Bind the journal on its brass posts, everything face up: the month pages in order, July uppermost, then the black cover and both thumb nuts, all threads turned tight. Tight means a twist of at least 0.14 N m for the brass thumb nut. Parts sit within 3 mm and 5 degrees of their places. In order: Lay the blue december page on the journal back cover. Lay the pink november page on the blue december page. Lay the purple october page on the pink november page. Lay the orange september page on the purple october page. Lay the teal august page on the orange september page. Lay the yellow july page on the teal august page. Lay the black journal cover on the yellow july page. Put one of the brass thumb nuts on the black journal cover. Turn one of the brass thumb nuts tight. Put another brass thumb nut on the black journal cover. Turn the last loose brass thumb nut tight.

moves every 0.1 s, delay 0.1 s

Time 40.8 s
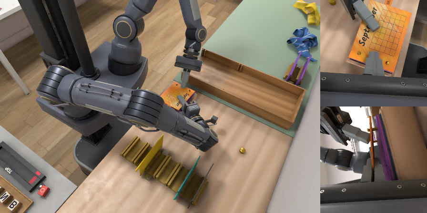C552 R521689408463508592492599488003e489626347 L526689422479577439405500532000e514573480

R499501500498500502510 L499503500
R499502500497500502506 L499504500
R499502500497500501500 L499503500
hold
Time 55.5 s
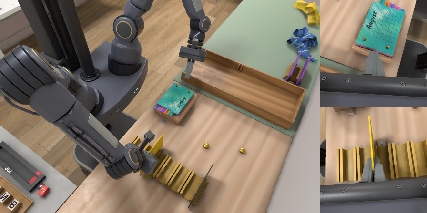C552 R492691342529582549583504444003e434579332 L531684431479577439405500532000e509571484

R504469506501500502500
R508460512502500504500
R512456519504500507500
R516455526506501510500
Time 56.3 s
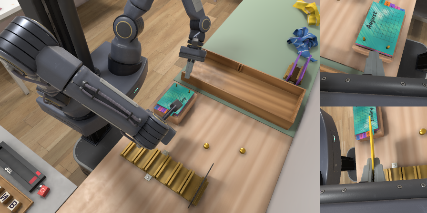C552 R503663360509579561577534445003e435571344 L531684432479577439405500532000e509571484

R515507543514502524500
R515510544514502524500
R515513543514502525500
R515515544515502526500
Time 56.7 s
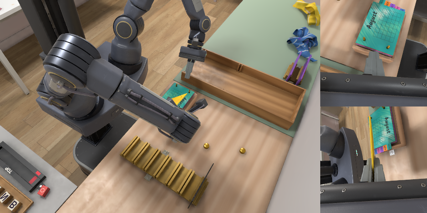C552 R510666379484563576556570455003e454580343 L531684432479577439405500532000e509571484

R513516542515502525500
R513518542514502525500
R513519539513502524500
R511518535512502521500
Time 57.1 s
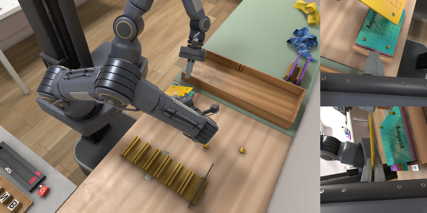C552 R516674397466535587523593471003e476598346 L531684432479577439405500532000e509571484

R508517527510502517500
R505515518508502513500
R503514510506502510500
R501513504504501507500
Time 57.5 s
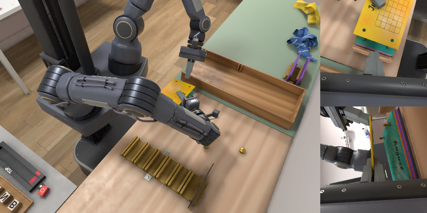C552 R520681407462513592498599485003e487616348 L531684432479577439405500532000e508571484

R500510501502500504500
R499507500501500502500
R499503500
hold
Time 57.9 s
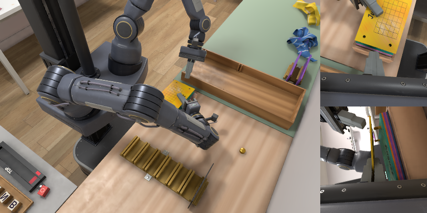C552 R520685408462508592492599488003e489623349 L531684432479577439405500532000e509571484

hold
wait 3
L497500495
L494501489
R499500500 L490501483
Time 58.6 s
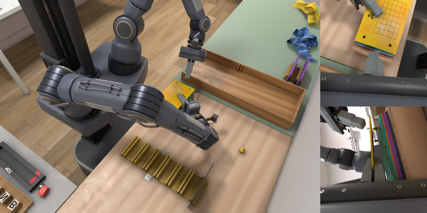C552 R521686408462508592492599488003e489623349 L531685431479577439405500532000e509571484

R499501500 L489501480
R499501499 L490503482
R499502499 L492504487
R499504500 L496505493
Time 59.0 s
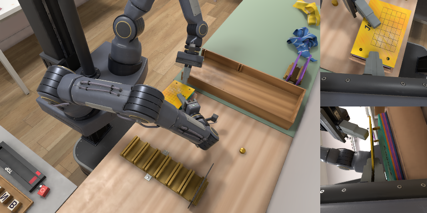C552 R521686408462508592492599488003e489624349 L527686423479577439405500532000e510571482

R499504500499500501500 L498506498
R499503500497500502500 L499506500
R499502501496500502500 L499506500
hold
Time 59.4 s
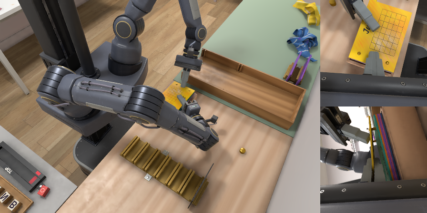C552 R521688408462510592491599486003e490624349 L526688422479577439405500532000e513573481

hold
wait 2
R499499500500500500510
R499500500500500500506
hold
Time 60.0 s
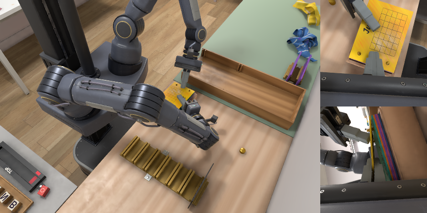C552 R521688408462511592490598484003e490624350 L526689422479577439405500532000e514574480

hold
R498499499
hold
R500499499
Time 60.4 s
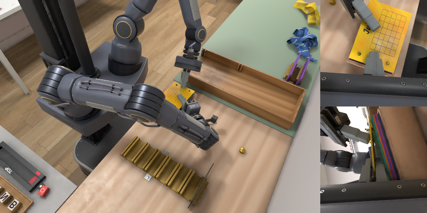C552 R521688408462511592490598484008e490624350 L526689422479577439405500532000e514574480

R505499498499500500500
R511499496498500500500
R519499492497500499500
R524497490496500498500
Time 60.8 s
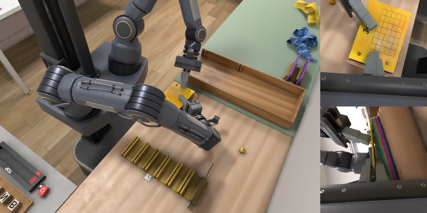C552 R523688407462512592490598483008e490625350 L526689422479577439405500532000e514574480

R523491490493500496500
R518484490489500494515 L499499501
R510477484484500489500 L500496503
R503475475481499485500 L502493506
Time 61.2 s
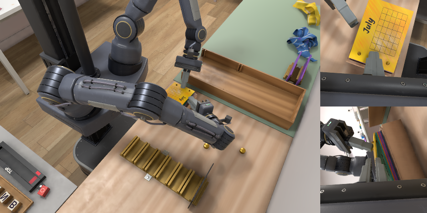C552 R533685402463524590495596472008e491624353 L526689422479577439405500532000e514573481

R500478463482497480500 L504491510
R499485452484496477500 L506490514
R499491440487495474500 L507492516
R499496433489494472500 L507495516
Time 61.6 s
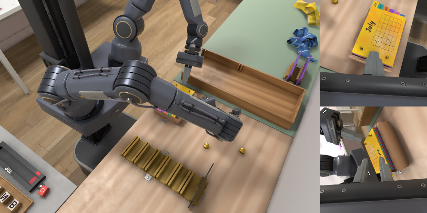C552 R534675384474559576526580447023e480601350 L529685427479576439405500532000e509571483

R500498430489493472500 L505497512
R501498429489493472500 L502498508
R501497430489492472500 L500499504
R501496429489492471500
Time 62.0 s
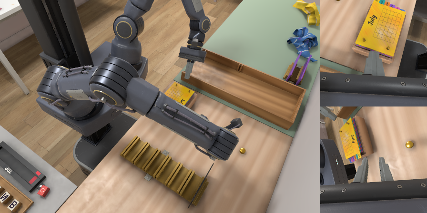C552 R535675354496577564561552440023e469595341 L531685432479577439405500532000e509571484

R501496431489493472500 L499499500
R501498436490494474500
R500502446493495480500
R500506456495497486500
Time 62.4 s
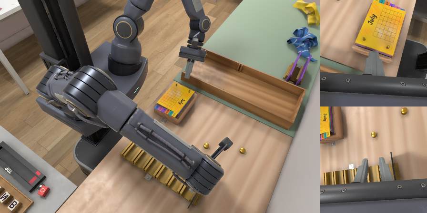C552 R535673328520583553579519442023e461594333 L531684432479577439405500532000e509571484

R500508472497498492500
R499506485
R499503495
hold
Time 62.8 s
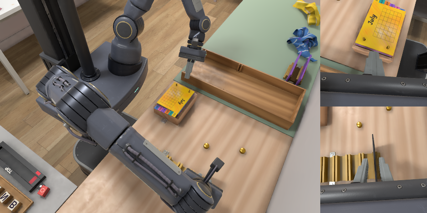C552 R535677314529582550583505444023e459599327 L531684432479577439405500532000e509571484

hold
hold
hold
R499504501
R498509501
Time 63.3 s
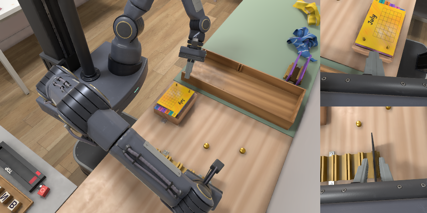C552 R535677314529582550583505444023e459599327 L531684432479577439405500532000e509571484

R497516501
R497521501
R498523501
R498522501
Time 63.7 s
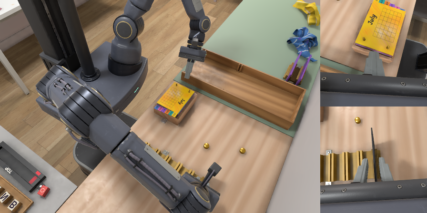C552 R535683314529582550583505444023e460601325 L531684432479577439405500532000e509571484

R499516501499500499500
R499510501
hold
hold
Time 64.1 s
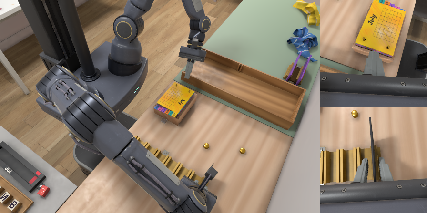C552 R535691314530582549583504444023e461604324 L531684432479577439405500532000e509571484

R499499500500500500478
hold
hold
hold
hold
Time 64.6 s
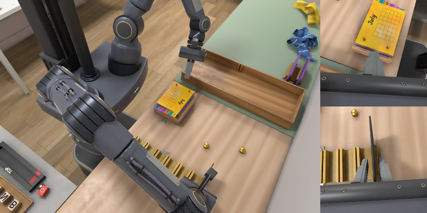C552 R534691314530582549583504444018e461604324 L531684432479577439405500532000e509571484

hold
hold
hold
R499492501
R500483502
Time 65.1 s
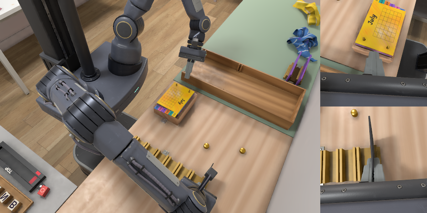C552 R535691314530582549583504444002e461604324 L531684432479577439405500532000e509571484

R503471506501500502500
R506461511502500504500
R510456518504500507500
R511457526506500509500
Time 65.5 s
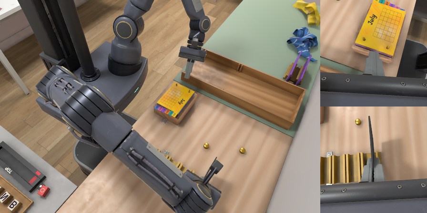C552 R536680316527582550582507444002e461599327 L531684432479577439405500532000e508571484

R508463536507501512500
R502473543508501515500
R496485551511501519500
R490496555512501521500
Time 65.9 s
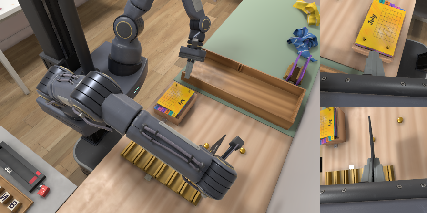C552 R539664333511580560578531445002e467597336 L531684432479577439405500532000e509571484

R485503559513502522500
R483507562513502523500
R483510560513501523500
R483512560513501523500
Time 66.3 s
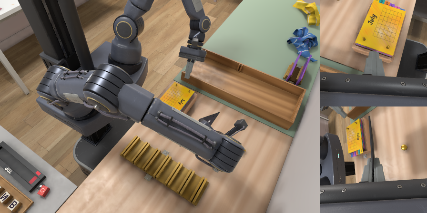C552 R535665356490569572563560451002e471597340 L531684432479577439405500532000e509571484

R483514558513502523500
R483514555513502522500
R483515554513502521500
R484515552512502521500
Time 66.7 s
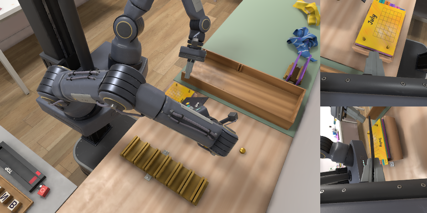C552 R527672384470543585533588467002e480605346 L531685432479577439405500532000e509571484

R487515546511501519500
R488515542510501518500
R491514530508501514500
R494513520506501511500
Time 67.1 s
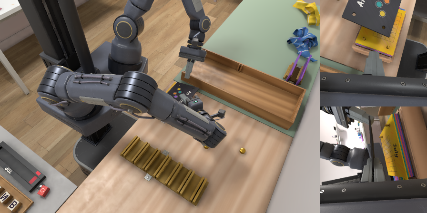C552 R522678402463522590508598480002e486612349 L531685432479577439405500532000e509571484

R496513510504501508500
R498512504503501505500
R499510501502501503500
R499506501501500502500
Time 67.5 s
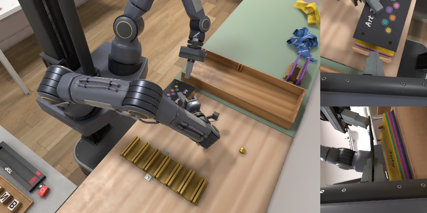C552 R521684408462510592495599487002e489621350 L531685432479577439405500532000e509571484

R498502501501500501500
hold
hold
hold
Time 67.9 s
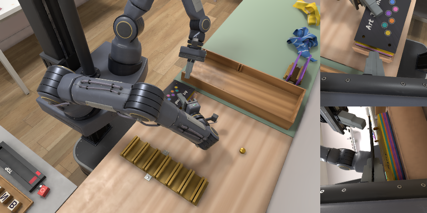C552 R521685408462508592492599488002e490623350 L531685432479577439405500532000e509571484

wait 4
R499500500 L497500495
L494500489
R499500500500501500500 L491501483
R498501500 L489502480
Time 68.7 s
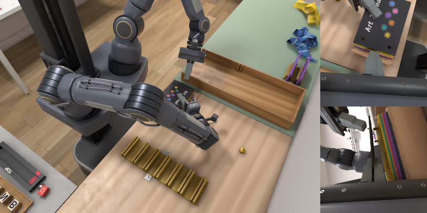C552 R521686408462508592492599488002e490623350 L530685429479577439405500532000e509571483

R498502500 L490503482
R498502500 L493504487
R499503501499500501500 L496505493
R499503501 L498505498
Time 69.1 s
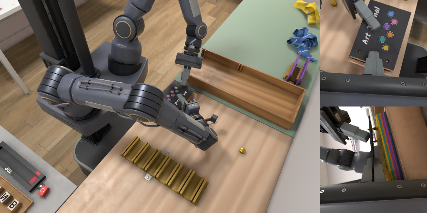C552 R520686408463508593492599488002e490623350 L526686422479577439405500532000e511572481

R499502500497500501500 L499504500
R499501500496500502500 L499503500
L499502500
hold
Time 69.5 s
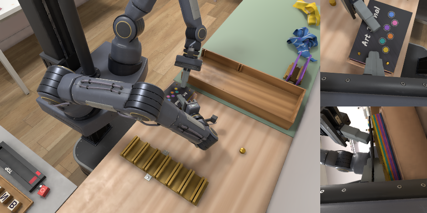C552 R521688408463511592490598484002e490623351 L526689422479577439405500532000e513573481

hold
hold
R499499500500500500510
R499499500500500500507
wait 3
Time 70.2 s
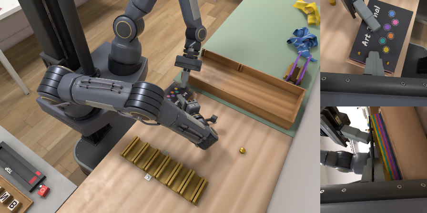C552 R521688408463511592489598484002e490623351 L526689422479577439405500532000e513573481

hold
R502499499
R506499497499500500500
R513499494498500499500
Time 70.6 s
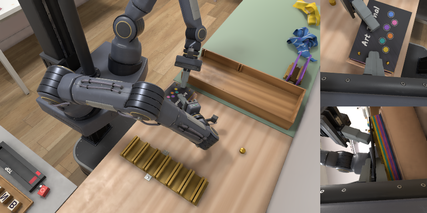C552 R522687408463511592489598484008e490623351 L526689422479577439405500532000e513573481

R520499491497500498500
R523495491495500498500
R522490491492501497500
R513484491488501494514 L500496500
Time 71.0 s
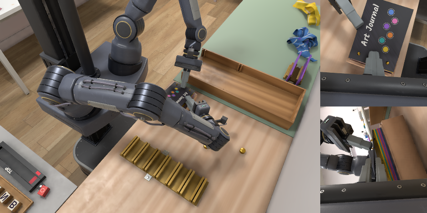C552 R532686404463520591492597476008e492625353 L526689422479576439405500532000e513573481

R503478488484501490500 L503492501
R493477483481501486530 L509487496500499500500
R486480476480501482500 L515482487500497500500
R480486468481501479500 L522481476500495499538
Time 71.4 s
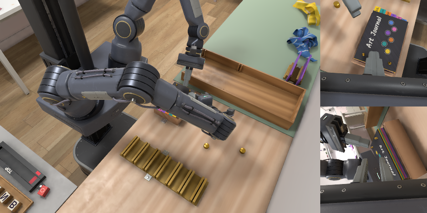C552 R531678398470545584507589454031e486609355 L529685420480576439405500531000e511572481

R475493461483500477500 L530485464500492499500
R472498457485500475500 L535491456500491500500
R472499455485500474500 L538496451499491500500
R471498454485500474500 L541498448499490500500
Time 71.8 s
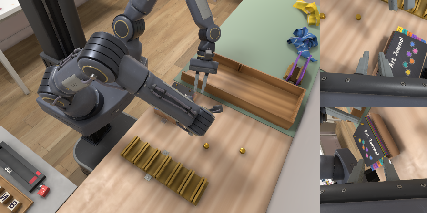C552 R521675381493572569535567434038e468585352 L543679404487577437402500520026e513572474

R471498455485501475500 L541499449499489499500
R471498455485501475500 L541498449498489499500
R471497454485500474500 L542498449498490499500
R473496457486500476500 L542499448498490500500
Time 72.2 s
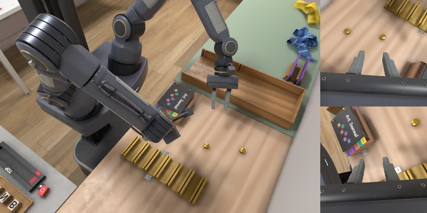C552 R508674361524582551553533422038e444572348 L561679382497576435400500505038e521578460

R477496463487500479500 L542499449498490500500
R482497472490500484500 L539502453498490499500
R488498482493500490500 L534507460498491499500
R494498491496500494500 L525516471498494500500
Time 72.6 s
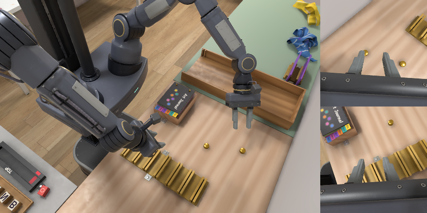C552 R499673347547580537558504419038e424568346 L578680361506574433400500492038e526588442

L516525484499496500500
R499499500 L508531494
L503534499499499499500
L500530501
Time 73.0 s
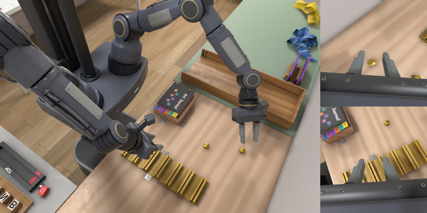C552 R498673345550579536558500419038e421568345 L584691353508574433401500487038e530599434

L499520502
L499511502
hold
hold
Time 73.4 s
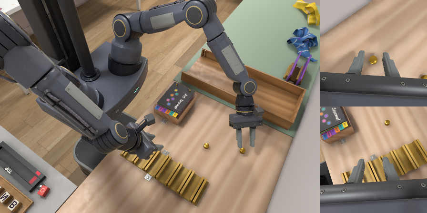C552 R498673345550579536558500419038e421568345 L584699354509573432401500487038e534605434

hold
hold
R500500501
hold
R500499501
R500499501
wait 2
L498505500
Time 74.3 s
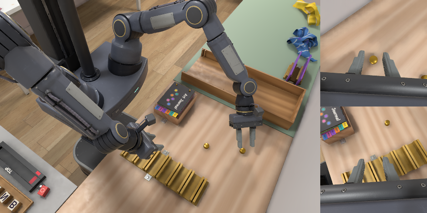C552 R499673345550579536558500419038e422568345 L584699354509573432401500487038e534605434

L498511499
L498516499
L499516500
L499513500
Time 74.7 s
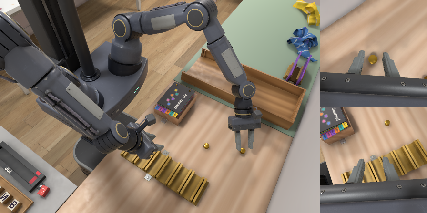C552 R499673345550579536558500419038e422568345 L583704353509573432401500487038e536609434

L499508500
L499503501
hold
hold
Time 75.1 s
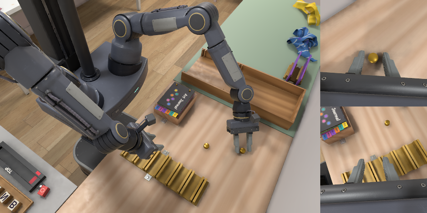C552 R499673345550579536558500419038e422568345 L583707353509573432401500487038e537611434

L499499501500500500462
hold
hold
hold
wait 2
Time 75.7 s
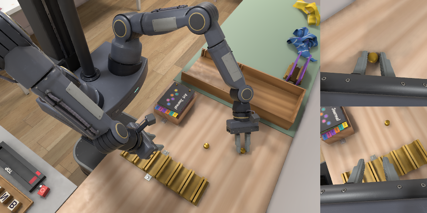C552 R499673345550579536558500419038e422568345 L583707353509573432401500487021e537611434

hold
hold
L498492502
L496483505
L487472514
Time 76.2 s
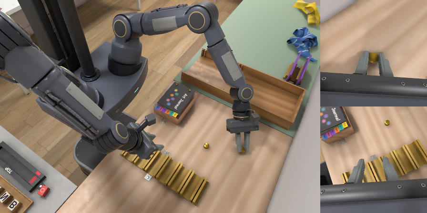C552 R499673345550579536558500419038e422568345 L583705354509573432401500487020e537610434

L477466524500501500500
L470461533500502500500
L466464537
L462469540500502500500
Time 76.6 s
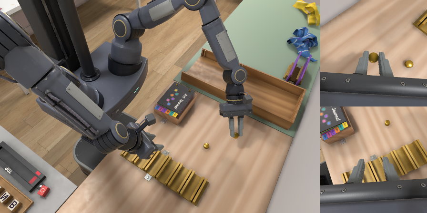C552 R499673345550579536558500419038e422568345 L573691365508573432401500488020e532595444

L460477542500503501500
L459484544500503501500
L457491545
L456496546500502500500
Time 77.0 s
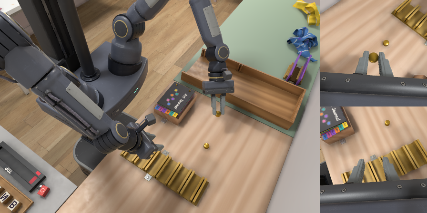C552 R499673345550579536558500419038e422568345 L556682383506573432400500491020e523580463

L455499547500503500500
L454500548500503501500
L456500546500503501500
L459502542
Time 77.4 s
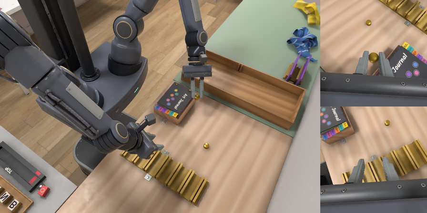C552 R499673345550579536558500419038e422568345 L534681406504573432400500495020e512573485

L462504538500502500500
L469506531
L477508524
L486508515
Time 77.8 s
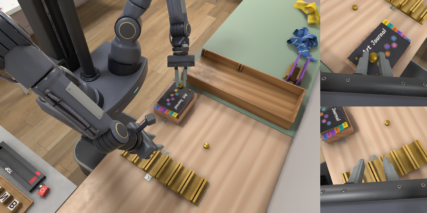C552 R499673345550579536558500419038e422568345 L522683418503573432400500497020e505571491

L492505508
L496502503
hold
hold
